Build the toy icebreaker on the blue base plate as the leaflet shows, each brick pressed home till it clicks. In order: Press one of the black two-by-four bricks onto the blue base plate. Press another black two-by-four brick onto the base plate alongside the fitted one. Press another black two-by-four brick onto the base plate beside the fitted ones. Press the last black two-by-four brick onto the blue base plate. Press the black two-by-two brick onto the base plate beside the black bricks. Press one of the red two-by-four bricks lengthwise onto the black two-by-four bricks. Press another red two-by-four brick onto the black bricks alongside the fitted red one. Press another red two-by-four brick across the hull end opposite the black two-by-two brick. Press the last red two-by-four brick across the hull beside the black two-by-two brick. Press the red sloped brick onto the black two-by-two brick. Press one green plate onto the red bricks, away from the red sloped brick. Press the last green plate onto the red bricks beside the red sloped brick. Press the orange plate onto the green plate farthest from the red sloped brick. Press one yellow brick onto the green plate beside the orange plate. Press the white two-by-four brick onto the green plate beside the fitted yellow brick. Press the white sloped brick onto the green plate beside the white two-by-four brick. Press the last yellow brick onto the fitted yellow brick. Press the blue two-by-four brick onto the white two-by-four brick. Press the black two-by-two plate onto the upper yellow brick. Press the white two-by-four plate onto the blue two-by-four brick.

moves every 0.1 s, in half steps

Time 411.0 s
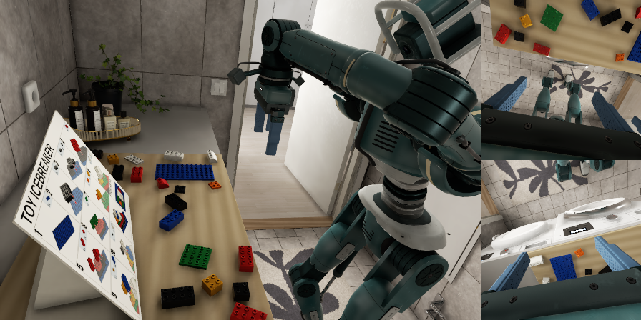C527 R531586486499600500516500401110e553542557 L523571411500600499485501599110e565525350

R500500500500500500460
R499502511500510500460
R497504528500524500460
R494506551500542500460
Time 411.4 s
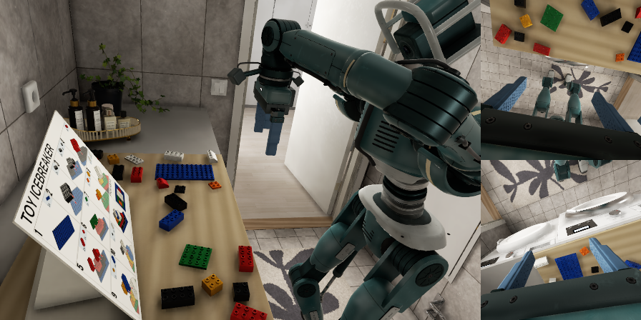C527 R530586489499600500505500400088e555543559 L523571411500600500485500599110e565525350

R491510566500558500460
R491512575500566500467
R491512579500568500500
R491510579502568499500
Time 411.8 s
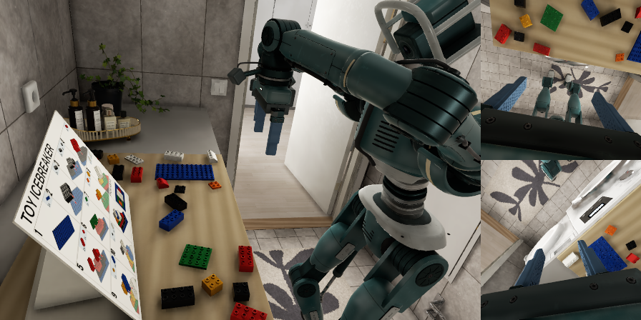C527 R528588505500600500459500409052e565547568 L523571411500600500485500599110e565525350

R491510579502568499500
R491512579500568500500
R491512579500568500500
R491510581502570499500
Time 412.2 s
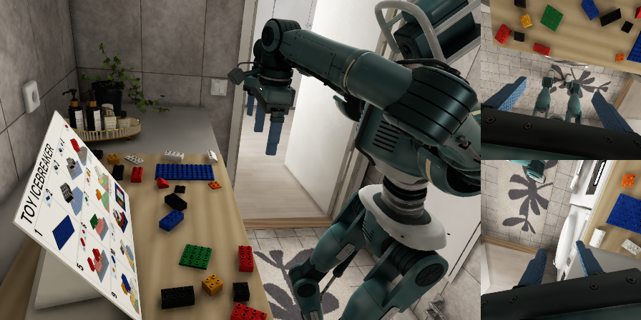C527 R526591522500600500420500440050e576551574 L523571411500600500485500599110e565525350

R491510579502568499500
R490510577500568500500
R489512580500570500500
R490512577502568499500
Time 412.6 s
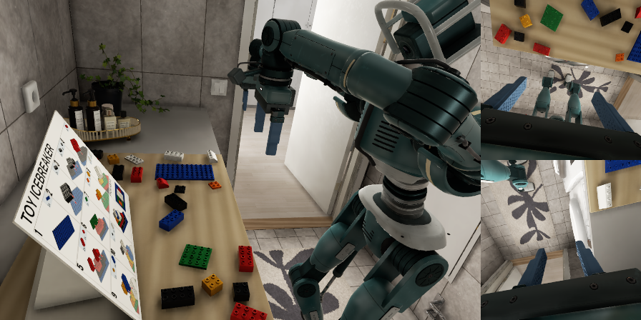C527 R523593538500600500401500486050e585554577 L523571411500600500485500599110e565525350

R491510575502564499500
R491508566501558502500
R493508555501548502500
R495506535500530500500
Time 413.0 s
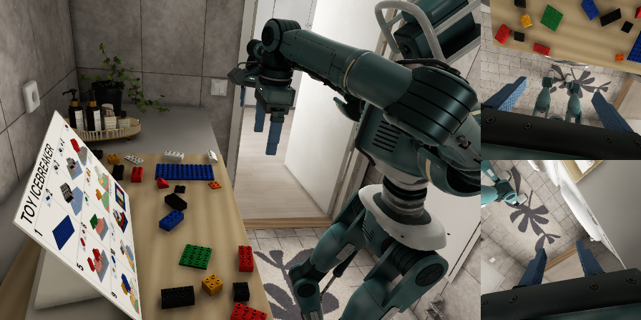C527 R522595551500600500403500525050e590556578 L523571411500600499485500599110e565525350

R497502516500512500500
hold
hold
R502500499502500499500
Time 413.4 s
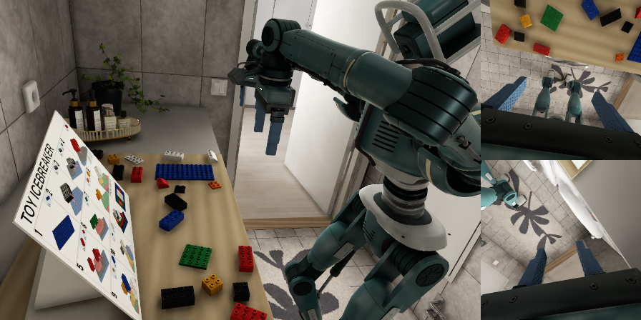C527 R521595552500600500404500527050e591556578 L523571411500600499485500599110e565525350

B500499502
R499500498500500500500 B499498509
B499495519
R500500500 B498492529
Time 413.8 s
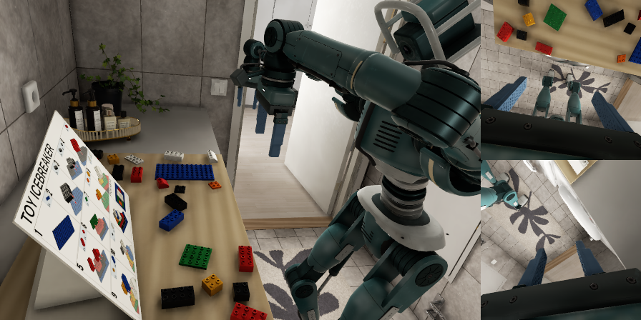C527 R518595549500600500403500524050e587556578 L524571409500600499481500598110e568525349

B497490537
B497488546
B497486554
B496483561
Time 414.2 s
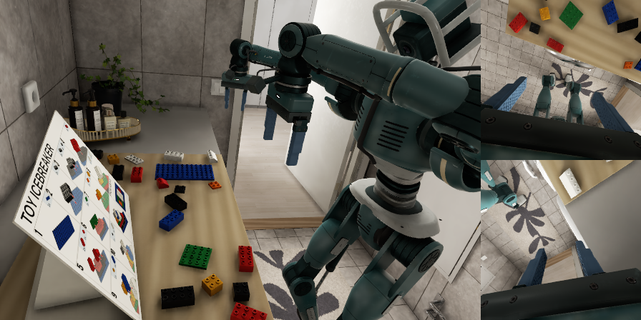C527 R505595538500600500401500510050e571556577 L531571400500600500468500595110e581525347

B495482567
B495480573
B496479577
B496478580
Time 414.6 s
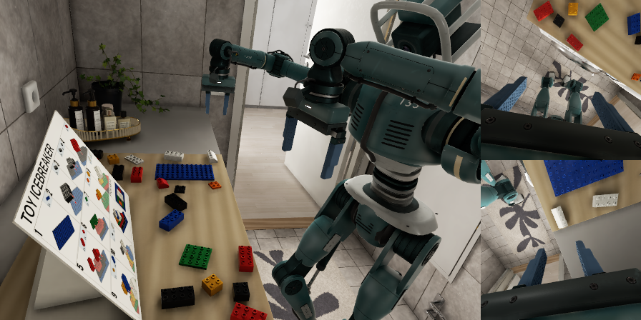C527 R491595522500600500400500492050e546556571 L542571391500600500451500587110e603525348

B496478583
B495478585
B495477586
B495477584
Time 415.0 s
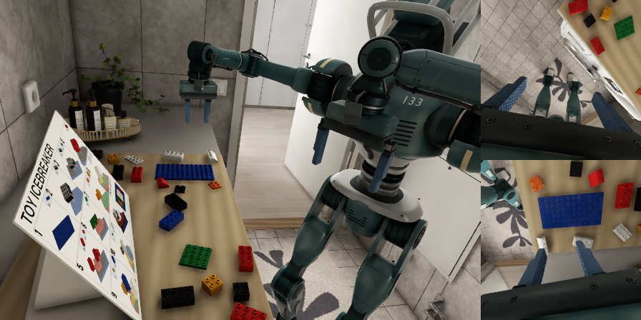C527 R476595492500600500406500465050e518556557 L561571380500600500429500570110e628525355

B495478582
B495478581
B496480575
B496481570
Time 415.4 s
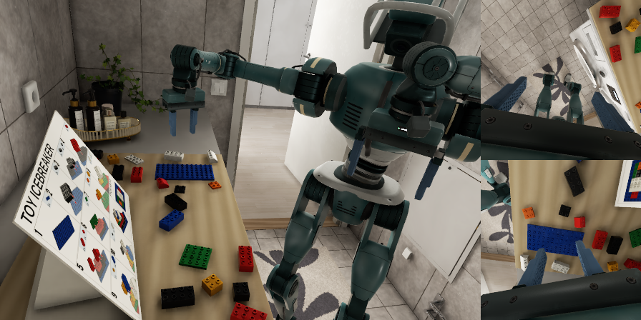C527 R470595466500600500417500445050e496556538 L578571376500600500415500552110e650525367

B496483564
B496484559
B497487550
B497489542
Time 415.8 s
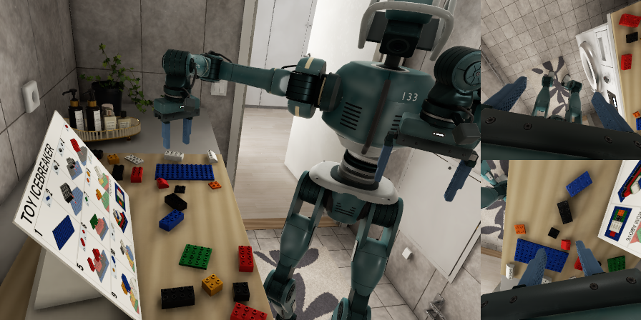C527 R469595446500600500427500432050e483556521 L590571375500600500407500538110e664525379

B498491533
B498493524
B499496515
hold
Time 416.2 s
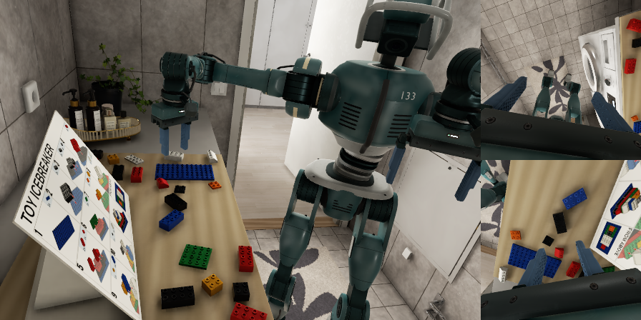C527 R470595439500600500431500427050e478556512 L595571375500600500405500532110e669525385

hold
hold
hold
R500502500 L500502500
R500510500e500510500 L500510500e500510500
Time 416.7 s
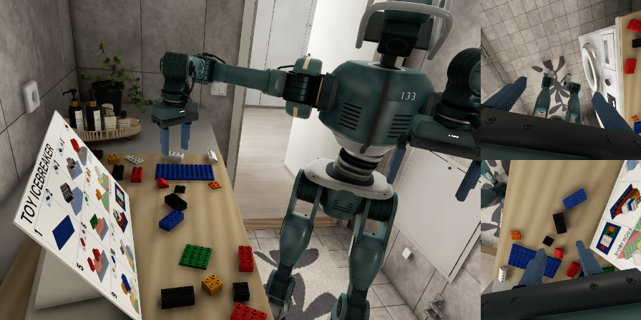C527 R470595439500600500431500427050e478556512 L595571375500600500405501532110e669525385

R500526500e500528500 L500526500e500528500
R500544500e500542500 L500544500e500542500
R500554500e501546502 L500554500e501548497
R500552500e501544502 L500552500e501548497
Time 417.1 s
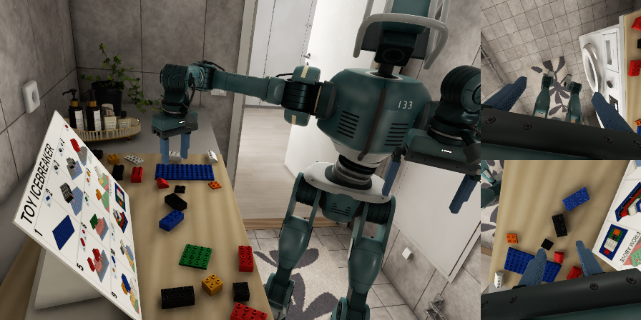C527 R470604439500600500431500427050e478563512 L595579375500600500405501532110e669533385

R500544500e500542500 L500546500e500544500
R500542500e500542500 L500542500e500542500
R500536500e499542498 L500536500e501540502
R500522500e499534498 L500520500e499530503
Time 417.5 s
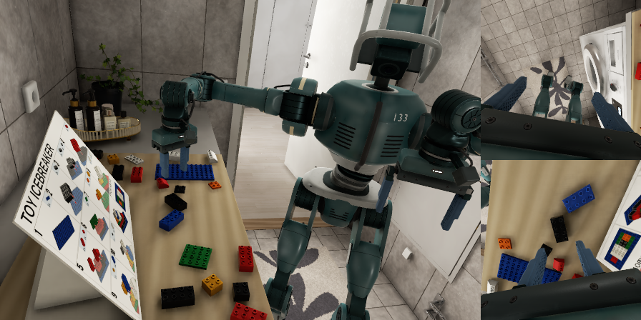C527 R470612439500600500431500427050e478572512 L595588375500600500405500532110e669542385

hold
R500500500
hold
hold
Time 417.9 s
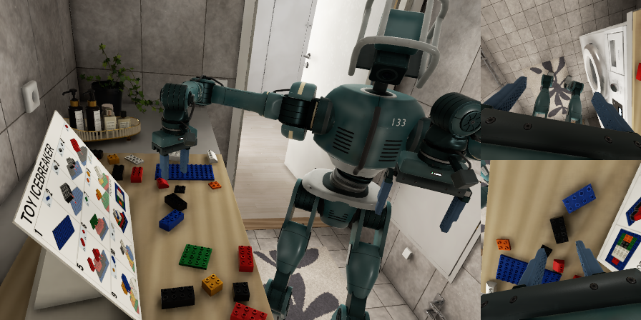C527 R470613439500600500431500427050e478574512 L595589375500600500405500532110e669543385

hold
R502518499 L500502500
R504536499
R505550496
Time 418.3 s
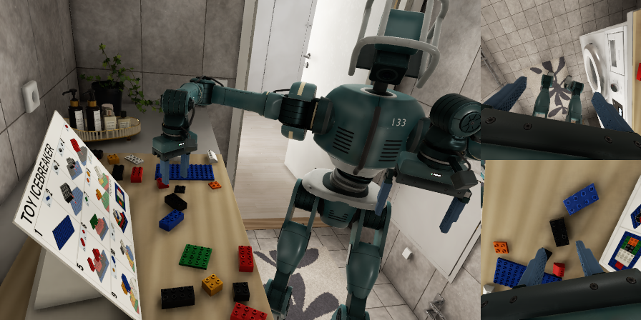C527 R470618438500600500431500427050e478574513 L595589375500600500405501532110e669543385

R505550496
R505544496
R504534499
R502520499
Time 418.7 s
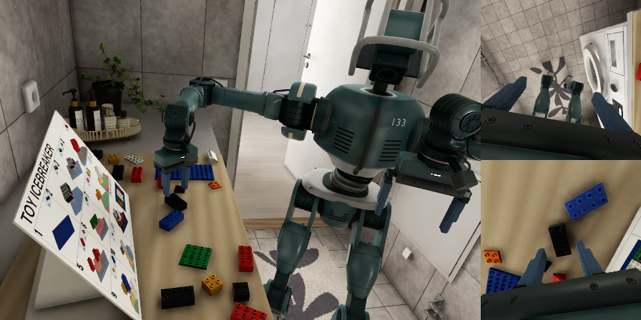C527 R471626438500600500431500427050e478575513 L595589375500600500405500532110e669543385

hold
hold
hold
R501520497
R501540497
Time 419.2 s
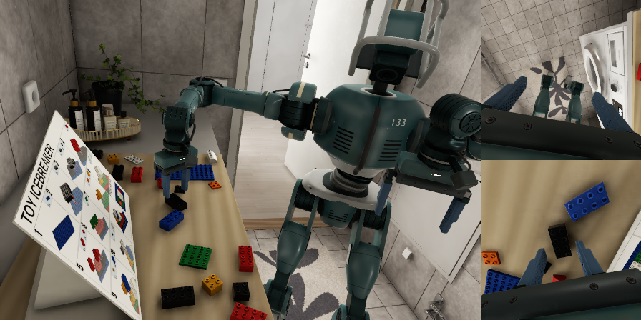C527 R471627438500600500431500427050e478575513 L595589375500600500405500532110e669543385

R500546500
R501536502
R500518500
R500506500
